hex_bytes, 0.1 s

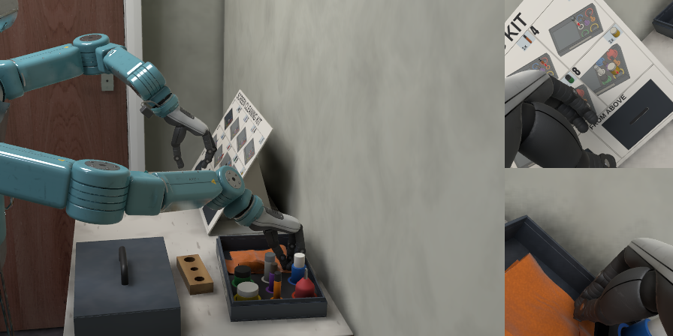R 89 639 1262, 18 98 3, 97 -18 14, 0, tips 13 43 125, 17 50 125, 4 48 125. L -128 528 1553, 0 100 0, -99 0 -14, 39, tips 15 -20 125, 21 -74 125, 4 -74 125. Base. Camera 665, 1 33 95, 100 -3 0

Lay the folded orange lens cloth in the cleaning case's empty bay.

80D7F976D800800800FFF800800800800800800800800800800800800800800800972800800800800800800800800800800800800
